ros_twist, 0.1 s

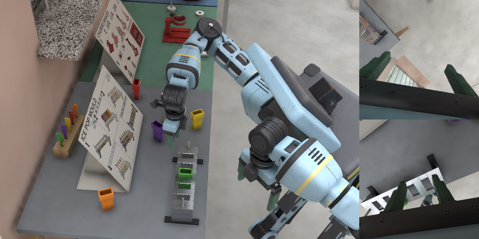R 398 -376 157, 1 0 -100, -79 -61 -1, 51. L 426 70 364, 0 0 -100, 0 100 0, 110. Base. Camera 1026 578 1316, -41 -61 -68, -84 55 2

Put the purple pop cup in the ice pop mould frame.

right_twist: {linear: {x: -0.035, y: -0.180, z: 0.000}, angular: {x: -0.01, y: -0.02, z: -0.42}}
right_gripper: {position: 0.051}
left_twist: {linear: {x: 0.000, y: 0.000, z: 0.000}, angular: {x: 0.00, y: 0.00, z: 0.00}}
left_gripper: {position: 0.110}
cmd_vel: {linear: {x: 0.000, y: 0.000}, angular: {z: 0.00}}
